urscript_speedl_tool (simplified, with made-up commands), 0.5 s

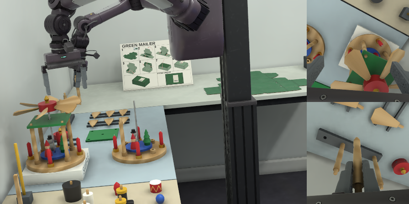R -406 460 2125, -20 97 -10, 53 2 -85, 14. L -316 328 1476, 0 100 0, -92 0 -39, 110. Base. Camera 649, -2 26 96, 100 9 0

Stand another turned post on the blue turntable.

right: speedl(in_tool([0.001, 0.233, -0.004, -0.03, 0.01, -0.12]), a=5)
right: rq_move(255)
left: speedl(in_tool([0.000, 0.001, 0.001, 0.00, 0.00, 0.00]), a=5)
left: rq_move(0)
set_base([0.000, 0.000, 0.000])
